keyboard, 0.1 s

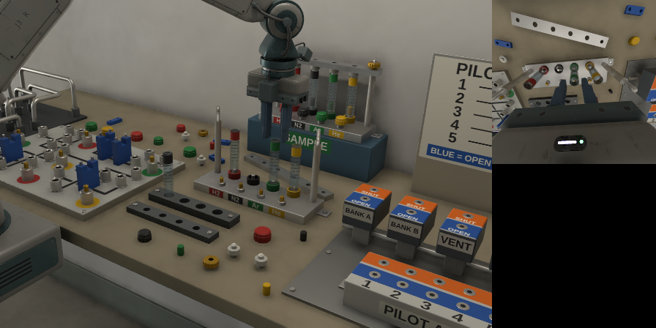R 68 377 1009, 0 100 1, 83 0 -55, 29. Base. Camera 1369, 1 40 92, 100 -3 0

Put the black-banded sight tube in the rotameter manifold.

> a17 r13 s2
